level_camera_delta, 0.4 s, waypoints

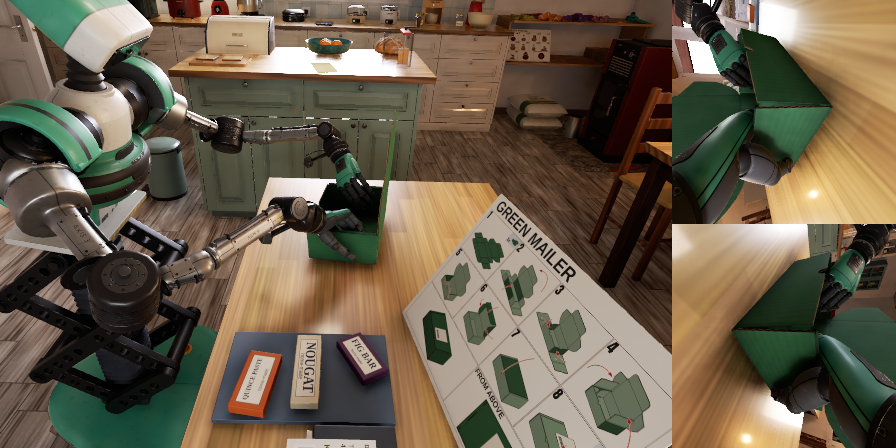R 52 571 807, 66 74 -13, 19 1 98, 8, tips 15 31 125, 22 53 126, 5 54 125, -13 53 123, -27 52 110. L 91 568 1043, 66 74 -12, 17 0 99, 8, tips 12 -39 123, 21 -62 124, 5 -62 125, -13 -62 122, -27 -62 109. Base. Camera 1400, 1 52 85, 100 -3 0

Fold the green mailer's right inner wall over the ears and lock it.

R500479499501499498514t500498499i500511499m500508500r500509499l500512499 L501478503499500499519t502510500i500491500m500493500r500495500l500493500 B500500500
